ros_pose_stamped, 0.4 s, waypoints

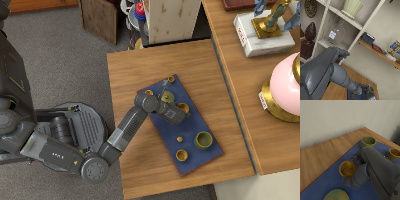R 655 -294 54, 51 27 -81, 47 -88 0, 32, tips 15 15 124, 16 80 125, 6 44 70, -10 40 61, -21 40 55. L 383 155 548, 42 -83 -36, -90 -43 -6, 96, tips 15 12 123, 21 -106 124, 4 -106 125, -13 -107 122, -28 -104 102. Camera 389 -572 1041, 14 35 -93, 93 -36 1
right_pose: {position: {x: 0.6549, y: -0.2942, z: 0.0544}, orientation: {x: -0.924, y: -0.229, z: -0.296, w: 0.074}}
right_gripper: {position: 0.0321}
right_thumb: {thumb_x: 0.0153, thumb_y: 0.0149, thumb_z: 0.1241}
right_index: {index_x: 0.0157, index_y: 0.0801, index_z: 0.1253}
right_middle: {middle_x: 0.0062, middle_y: 0.0438, middle_z: 0.0695}
right_ring: {ring_x: -0.0096, ring_y: 0.0401, ring_z: 0.0614}
right_little: {little_x: -0.0208, little_y: 0.0399, little_z: 0.0554}
left_pose: {position: {x: 0.3834, y: 0.1554, z: 0.5477}, orientation: {x: 0.689, y: -0.454, z: 0.491, w: 0.280}}
left_gripper: {position: 0.0960}
left_thumb: {thumb_x: 0.0150, thumb_y: 0.0120, thumb_z: 0.1231}
left_index: {index_x: 0.0211, index_y: -0.1056, index_z: 0.1242}
left_middle: {middle_x: 0.0040, middle_y: -0.1062, middle_z: 0.1253}
left_ring: {ring_x: -0.0126, ring_y: -0.1069, ring_z: 0.1215}
left_little: {little_x: -0.0281, little_y: -0.1044, little_z: 0.1022}

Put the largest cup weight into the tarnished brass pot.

right_pose: {position: {x: 0.6574, y: -0.3194, z: 0.0937}, orientation: {x: -0.929, y: -0.207, z: -0.299, w: 0.067}}
right_gripper: {position: 0.0174}
right_thumb: {thumb_x: 0.0164, thumb_y: 0.0352, thumb_z: 0.1203}
right_index: {index_x: 0.0175, index_y: 0.0595, index_z: 0.1215}
right_middle: {middle_x: 0.0062, middle_y: 0.0438, middle_z: 0.0652}
right_ring: {ring_x: -0.0095, ring_y: 0.0405, ring_z: 0.0580}
right_little: {little_x: -0.0207, little_y: 0.0396, little_z: 0.0526}
left_pose: {position: {x: 0.3831, y: 0.1554, z: 0.5479}, orientation: {x: 0.689, y: -0.454, z: 0.491, w: 0.280}}
